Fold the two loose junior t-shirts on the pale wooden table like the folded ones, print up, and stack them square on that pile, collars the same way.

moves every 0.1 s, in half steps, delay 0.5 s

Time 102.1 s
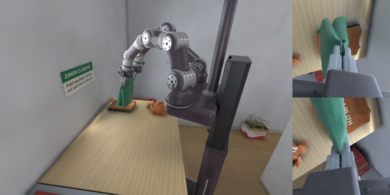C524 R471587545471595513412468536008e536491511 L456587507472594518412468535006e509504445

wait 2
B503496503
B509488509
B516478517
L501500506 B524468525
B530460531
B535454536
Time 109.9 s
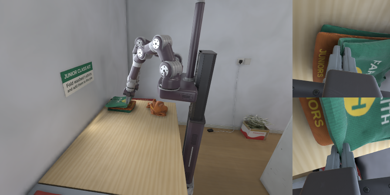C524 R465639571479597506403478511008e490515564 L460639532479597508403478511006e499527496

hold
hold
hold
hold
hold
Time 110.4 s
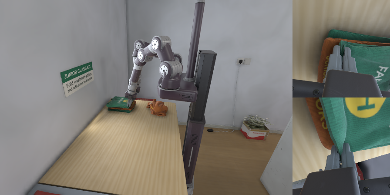C524 R468645571478597506403478512008e488520565 L463645531479598508403479511006e500531497

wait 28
R504498498 L505498498
R508498499502498499506 L507500497501500502500
R511500500 L511500495
R514498498501500502513 L515498495503500501516
R516496497 L516498497
R516496497500500500513 L516496497501500502522
R514496496 L516494497500500500500
R515494495500500500510 L516494497499500498511
R516494497499500498500 L516496497
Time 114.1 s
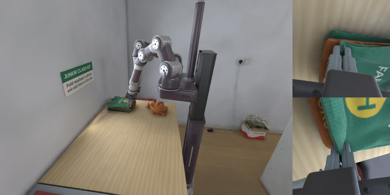C524 R469645571479597507403478511008e488520565 L464645531479597508403478511006e501531497

R516494497501500497506 L516496497499500498505
R514496496 L514496496
R511496495499500498500 L510496498499500498500
R505498498
hold
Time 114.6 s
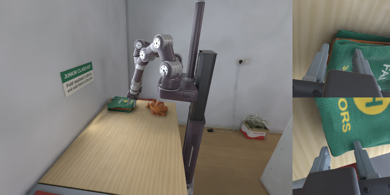C524 R473644571478597506403478511045e489519566 L468644531478597509403478511045e503530496

hold
hold
hold
R504486498499502498500 L503486497502502495500
R504470498498506495500 L506470493504506489500
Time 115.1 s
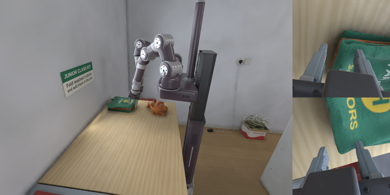C524 R476643570480598506403479511051e489518566 L471643530480598508403479511050e504529496

R505450498497512493500 L504450489501516487500
R509436496496516491500 L504438485498524486500
R512442497496520491500 L502442486496530491500
R513458499495522494503 L502458486494532496500
R509470500496522495500 L501472488493534499500
R507478501496522495500 L500478491495532498503
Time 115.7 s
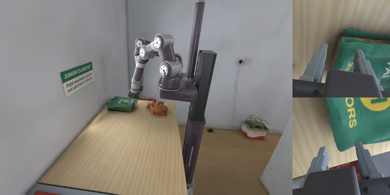C524 R476641570482598506403481513051e490515566 L471641530484598510402483513050e502525496

R507482501497522497500 L499482492496532500500
R509484500497522499505 L500482489496532502500
R509484500497522499500 L500484489496534502500
R509484500497522499500 L501484488496534502500
R509486500497522499500 L500486491496532502500
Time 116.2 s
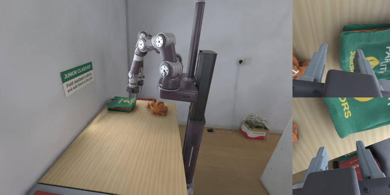C524 R479628570489599504406488531054e496503564 L472628526493599508409490540050e501513493

R507486501497522499505 L500486491497532499503
R507486501497520499500 L500488491497532499500
R508488499499522498500 L500488491496532502500
R508488499499522498500 L500486491496532502500
R509486500499522498505 L502486490498532501500
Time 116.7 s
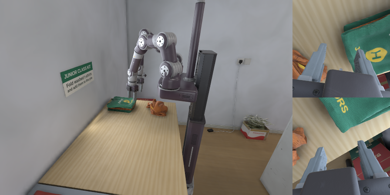C524 R480624571491600503414491550059e499499564 L471624524494600507425491566053e501510491

R509486500499522498500 L500488491498534501500
R509488500499522498500 L500488491498534501503
R507488501499522498500 L500486491497532499500
R507488501499522498505 L500486491497532499500
R507486501499520498500 L500488491498532501500
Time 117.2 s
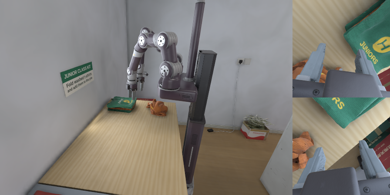C524 R482621571493600502426493567064e501496565 L471621522495600505448493585056e501507490

R509486500499520498500 L500488491498532501503
R509488500499522498500 L500488489498532501500
R507488501499522498505 L500488489498532501500
R507488501499522498500 L502488490496532502500
R507488501500522500500 L500488491496534500500
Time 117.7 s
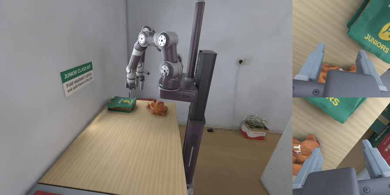C524 R484618572494600502442495581074e503493565 L471618520497600505477495597059e501505488

R509488500500522500500 L500488491497534499500
R508488499499522498505 L500488491500532500503
R508488499499522498500 L500488491500532500500
R507488501499522498500 L500488491497532499500
R507488501499522498500 L500488491497532499500
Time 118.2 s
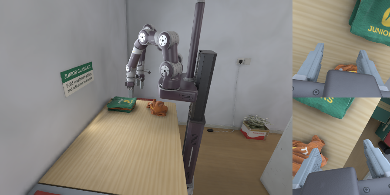C524 R485615573496600502459497591079e506491565 L471615518497600503508497600062e502503486

R507486501500522500504 L500488491500532500500
R509486500500522500500 L500488491500532500500
R509488500499522498503 L500488491497534499503
R509488500499522498500 L501488488497534499500
R507488501499522498500 L500488491500532500505
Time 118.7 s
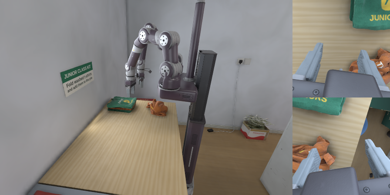C524 R487612573498600502479498598084e508488564 L470612516498600502538499593065e502501485

R506488499499522498500 L500488491500532500500
R506488499500520500504 L500488491497532499500
R506490499500516500500 L500490491497526499500
R506492499500512500500 L500492496500518500500
L501496497
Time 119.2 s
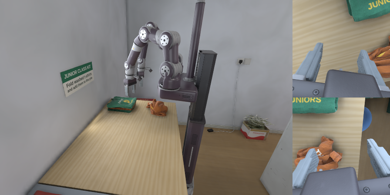C524 R489609574499600501499499600091e511486564 L470609514499600501564499577065e503499483

R502498499500502500500 L501498497500502500500
hold
hold
hold
B494501502
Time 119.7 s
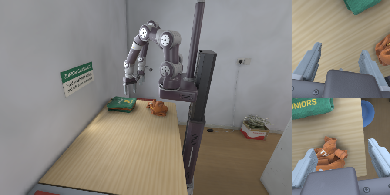C524 R490606574500600501516499599094e513484564 L470607512500600500582500558070e503497482

B482501505
R506496495500500500500 B469502509
R513494494 B458503513
B449504516
B441504518
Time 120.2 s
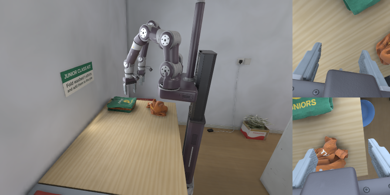C524 R490606574500600501517499599094e513484564 L469607512500600500582500557070e503497482

B437504519
B435504520
B437504520
B440504519
B447504516
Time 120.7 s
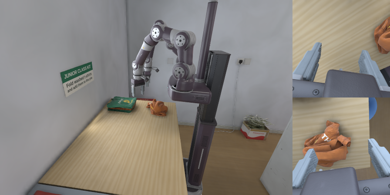C524 R507606564500600500513500599094e528484556 L489606501500600500580500561070e521497474

B455503514
B465502511
B477501507
hold
hold
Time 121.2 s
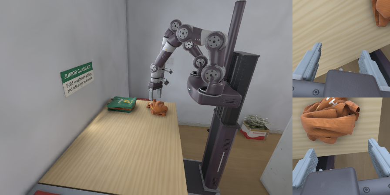C524 R534606549500600501505499600094e555484543 L521606485500600500575500566070e554497460

hold
hold
hold
hold
hold
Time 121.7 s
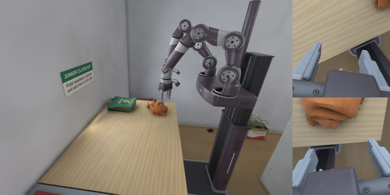C524 R546606544499600501503499600094e569484538 L534606480500600500573500568070e571497455

hold
hold
hold
R499504503500494500497 L510506507500494500500
R499508507500486500490 L518512516500488500497
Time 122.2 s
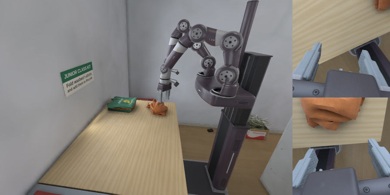C524 R545606544500600500503500600094e568484538 L533606480500600500573500568070e570497455

R494516516500480500500 L524520529500482500500
R489522520500474500494 L527528536500476500497
R489524520500472500500 L531532539500474500500
R489524520500472500493 L532532538501474502500
R489522520501470502500 L532532538501474502500
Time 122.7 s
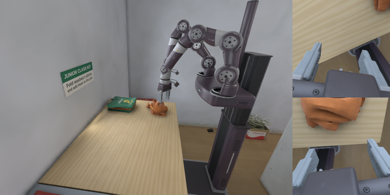C524 R544607545500600500499500600084e568485538 L534608481500600500571500571070e570497456

R489522520501470502494 L532530538502474499497
R489522520500472500500 L532530538502474499500
R489524520500472500493 L531530539500474500500
R489524520500470500500 L531532539500474500500
R489522520500472500497 L530530537503474501497
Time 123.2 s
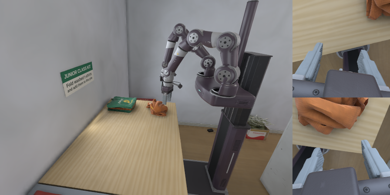C524 R541614551501600500475500597071e563490543 L541616491500600500553501585065e571502463

R491516515501478502500 L527524530503480501500
R495512509501484502500 L520516520502486499500
R497504503 L510508508500492500500
R500500500500498500500
hold
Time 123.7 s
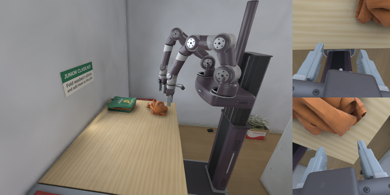C524 R537620557501600500450500586055e559497548 L549625502500600499531501595059e573509472

hold
hold
hold
R499500498500494500500 L499502503
R497504497500486500497 L494506507
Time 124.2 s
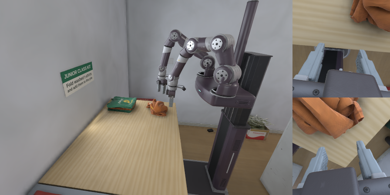C524 R536623559500600500441500581055e557500550 L552628506500600499522501598059e575513476

R492508497500478500500 L491510513
R490510498501472502496 L488514517502502499497
R490514498501468502500 L487518519
R490516498500468500500 L485520520
R490516498500468500500 L485522520
R492518497500470500495 L485522520
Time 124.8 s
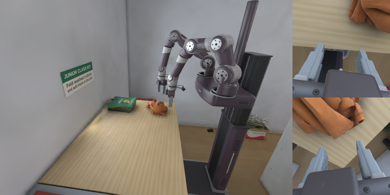C524 R535624559500600500436500577052e557501550 L551629508500600499522501598059e574514477

R490522498500470500500 L487528519
R490528498498472501500 L488534517503502501497
R495536498499476503500 L491542513
R497540499501484502500 L493546510
R499544498501490502500 L497548503
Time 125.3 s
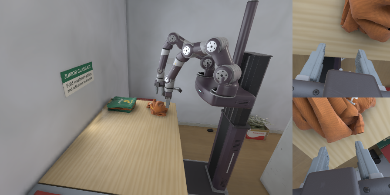C524 R532628559500600500416500555045e554505550 L547635514500600500523500597056e571520480

R499544498500494500497 L500550500
R501548497 L500550500
R501546497500498500500 L500548500
R503538497 L501540497
R502526499 L501528497
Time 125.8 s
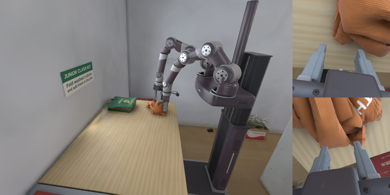C524 R530638559500600500407500536045e550513551 L544646518500600500524500597053e568531484

R502512499 L504512498
hold
L503500497
R501498497 L501500497
hold
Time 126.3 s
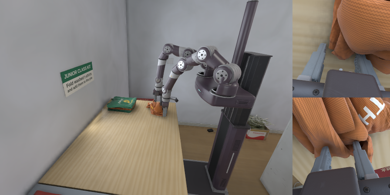C524 R530650559501600499406501534042e547525552 L543658518500600501524499597053e566543486

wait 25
R502502499 L499500498498500501500
R502504499503500501500 L496498500
R502506499 L494498501497500499500
R501506497500500500494 L495500498497500499489
R503504497 L497500499
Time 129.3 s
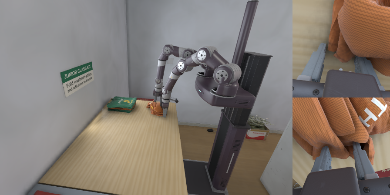C524 R530651559500600499406500534042e546527553 L544659518500600501524499597054e566544486

R504500498500500500492 L500500500500500500482
R505498498
R505498496501500502493 L502498499500500500490
R505500496
R505500496500500500493 L502500499500500500492
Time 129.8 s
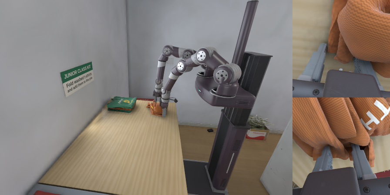C524 R530653559500600500406500534036e546528553 L542659518500600499524500597042e566545486

R505498498
R505498498500500500492 L502498499500500500493
R505498496500500500492
R505498496502500499495 L501500497500500500495
L501500497501500502495
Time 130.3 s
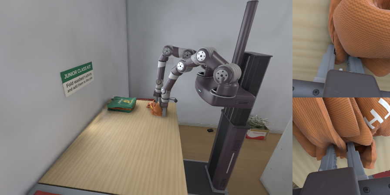C524 R531653558499600500406499534016e546528553 L542659519501600499524500597016e566545487

R504498498
L501498497500500500500
hold
hold
hold
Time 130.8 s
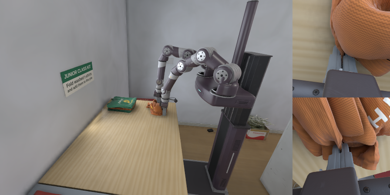C524 R532653558500600501406500534004e546528552 L542659519500600500524500597006e566545487

R501484497 L505496496
R501468497498500501500 L508490494500502500500
R500450496 L509478487500504500500
R502440495 L511468480500506500500
R501434493 L506462475500508500500
R500432491 L502458471500510500500
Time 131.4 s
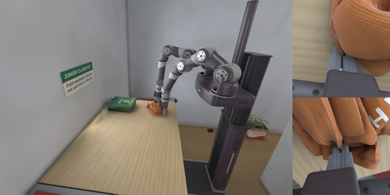C524 R532653558500600501406500534004e546528552 L542659519500600500524500597006e566545487

R501434488 L498454466500512500500
R501436488500502500500 L498450461501512502500
R502438486500504500500 L495448460501514502500
R503442483501506502500 L495450459500514500500
R503446481501508502500 L494450457500516500500
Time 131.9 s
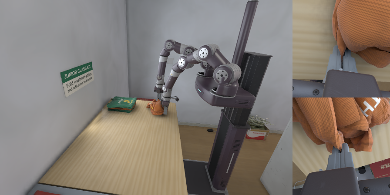C524 R532640557499600500406499534004e549516551 L544653515500600500529500596006e567538485

R501450482501508502500 L492450458501516502500
R503454481499506503500 L494450457501516502500
R503454481499506503500 L493450455499516503500e511456460
R503454483501508502500 L493450455500516504500
R505456482501508502500 L492450458502516504500
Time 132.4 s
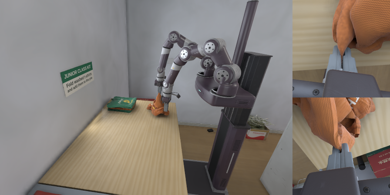C524 R532624554498600500407498536004e556501546 L543640505499600501540499592006e566524478

R504460480499508503500 L489450457502514504500
R503462481500506504500 L487448457500514504500
R503462483500506504500 L487448457501514506500
R503462483500506504500 L488450459501514506500
R505464482500506504500 L486450458501514508500
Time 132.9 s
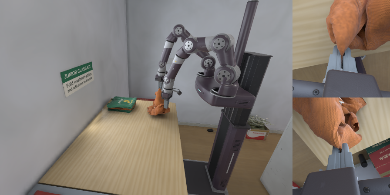C524 R532611550496600501410496543004e562491541 L540627494497600503553499585006e569511467

R505466482501508506500 L482448460502514510500
R506468484501508506500 L480450461500512511500
R506468484501506506500 L480450461501512513500
R506470484501506506500e518488492 L479450459501514513500e517460470
R506470484499506507500e527480488 L477448460499512513500e511456475
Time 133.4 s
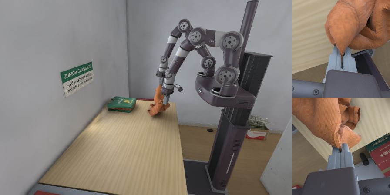C524 R533601545492600501413493548004e570483537 L537614483493600505564501577006e572500457

R505472482500506509500e532482488 L476450462498512514500e510458478
R506474484500506509500e522492490 L478452462498512514500e514462478
R507478486498506505500e525488491 L483460468499508513500e511468482
R507484490500504504500 L487470477500506509500e508478488
L492484488e504492494
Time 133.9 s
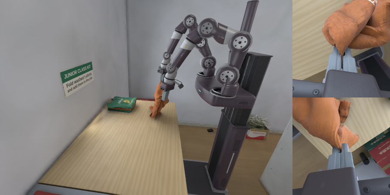C524 R534592541486599502416487553004e577477533 L532601472483598509573506569006e578490447

Le501498497
L502500499498500501500
R502498499
hold
hold
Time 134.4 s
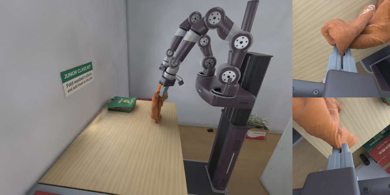C524 R535587538480598503420482557004e584473530 L526590463473596511577515562006e581480441

R502498499 L502498499
hold
hold
hold
hold
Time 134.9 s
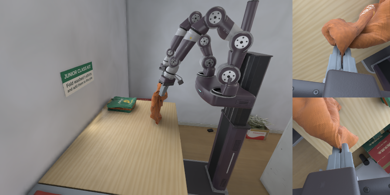C524 R535587538480598503420482557004e584473530 L526589463473596510577516561006e582480441

hold
hold
hold
hold
hold
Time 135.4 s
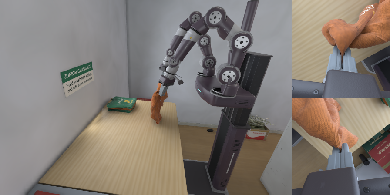C524 R535587538480598503420482557004e584473530 L526589463473596510577516561006e582480441

hold
R502494499 L502494499e500494500
R502484499e503486501 L502484499e498482501
R502470499e503474501 L504470498e498470501
R504458498e504462500 L504458498e502460499
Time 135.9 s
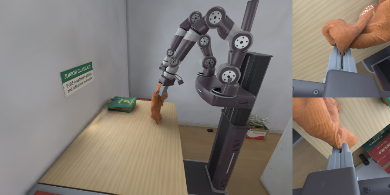C524 R535587538480598503420482557004e584473530 L526589463473596510577516561006e582480441

R504448498e508454499 L502448499e505454498
R504448498e506456499 L502448499e505456498
R502454499e501458502 L502454499e502458499
R500456500e501458502 L502456499e500456500
R500460500e498460501 L502460499e498460501
R502458499e500460500 L502460499e500460500
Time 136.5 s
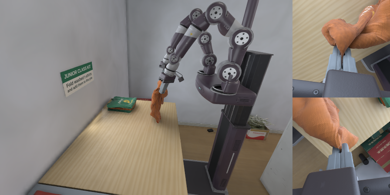C524 R535581537480598503420482557004e585467530 L526583463473596510577516561006e582474441

R504458498e501458502 L502458499e500460500
R504458500e501458502 L503458501e500458500
R503456501e501458502 L503456501e502458499
R502458499e498460501 L502458499e500458500
R502458499e500458500 L504458498e500458500
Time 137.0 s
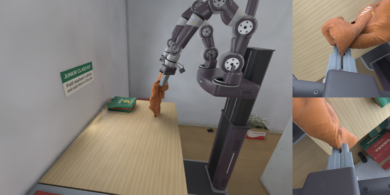C524 R535568537480598503420482557004e586456530 L526571463473596510577516561006e582463441

R502458499e500460500 L504458498e500458500
R502460499e498460501 L502460499e500460500
R504468498e490464502 L502470499e492464501
R504482498e490476502 L502482499e492476501
hold
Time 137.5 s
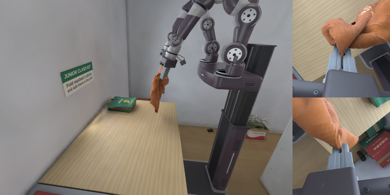C524 R535557538480598503420482557004e586445530 L526560463472596510577516561006e582452441

hold
hold
hold
hold
hold
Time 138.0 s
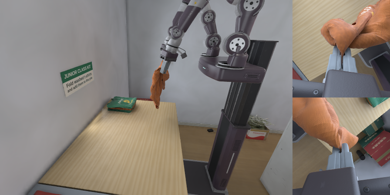C524 R535549537480598503420482557004e584435530 L526552463472596510577516561006e581442441

R498496501499500503500 L503496497501500502500
R492496501500500504500 L506494493
R489496500502498504500 L507494492
R491494500502498504500 L507492492501500502500
R491494500502498505500e501500497 L507492492e503490497
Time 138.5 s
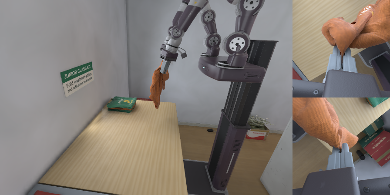C524 R535549537480598503420482557004e585435530 L526552463472596510577516561006e581442441

R491494500501498506500 L507492492499502503500e501490497
R492496501500496504500 L507494492e505494498
R490496502502496504500 L506494493501500502500e506496495
R490496502502498505500 L507494492501500502500e505494496
R489494500e499498498 L507492492e503490497
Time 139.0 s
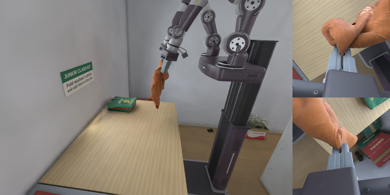C524 R533549538478597503420480556004e584435530 L526551462471595511577516562006e583442440

R491494500502498504500e502504499 L507492492499500503500
R489494500502496505500 L507494492
R490494502 L506492493501500502500
R492496501500498504500 L507492492501500502500
R491496500501498506500 L507492492
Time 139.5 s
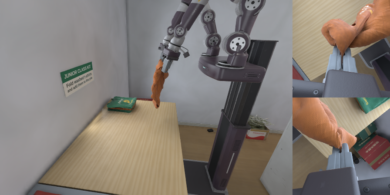C524 R529548538474596504419476554004e583435530 L528549460470595511577517561006e584440439

R489496500502498505500 L506494493
R489494500502498505500 L505494491501500502500e503494497
R489494500e497498499 L507494490e501490497
R492496501502498504500 L507494492499500503500
hold
